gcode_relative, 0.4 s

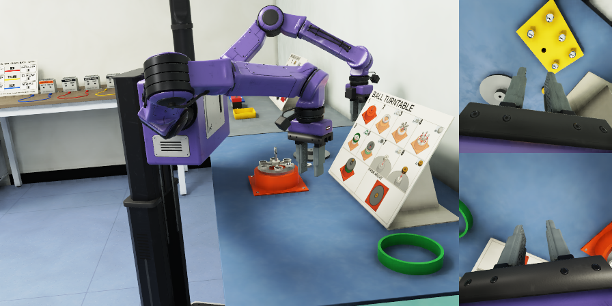R 440 -261 1012, 0 0 -100, -89 46 0, 34. L 559 332 993, -1 -1 -100, 63 -78 0, 30. Base. Camera 533 -1302 1385, -26 92 -30, 97 25 -7

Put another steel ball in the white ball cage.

T2 G91 G1 X14.7 Y28.1 Z-58.3 A0.1 B0.1 C7.5 S30.5
